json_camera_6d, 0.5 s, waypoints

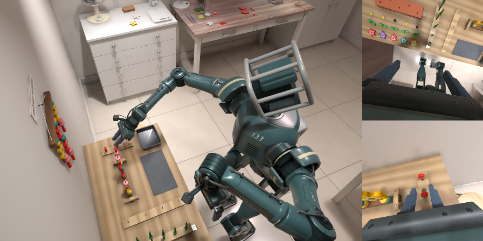R -344 110 1346, -65 67 36, -39 -70 60, 31. L 83 259 827, 0 65 76, -41 -69 59, 110. Base. Camera 1165, 0 -65 -76
{"right": {"position": [-0.344, 0.110, 1.346], "rotation": [-0.652, -0.258, -0.713, -0.386, -0.697, 0.604], "gripper": 0.031}, "left": {"position": [0.083, 0.259, 0.827], "rotation": [-0.914, 0.308, -0.265, -0.406, -0.695, 0.594], "gripper": 0.110}, "base": [0.000, 0.000, 0.000]}

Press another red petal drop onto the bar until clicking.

{"right": {"position": [-0.344, 0.121, 1.358], "rotation": [-0.651, -0.259, -0.714, -0.385, -0.697, 0.604], "gripper": 0.031}, "left": {"position": [0.083, 0.259, 0.828], "rotation": [-0.914, 0.308, -0.265, -0.406, -0.695, 0.594], "gripper": 0.110}, "base": [0.000, 0.000, 0.000]}
